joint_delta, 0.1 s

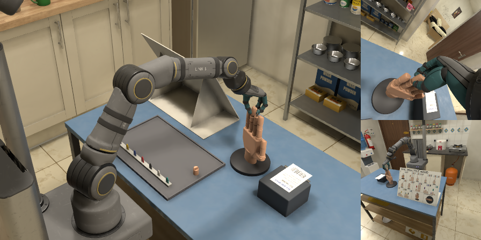R joints -12 33 -17 75 -12 39 37, 641 -35 216, 4 0 -100, 87 -48 3, 9, tips 12 27 104, 21 49 105, 5 50 105. Torso joints 574. Base. Camera -349 -849 1111, 52 62 -59, 77 -64 0

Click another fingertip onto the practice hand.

R500500500498500501500491t502511497i498494498m500495498 B500500500
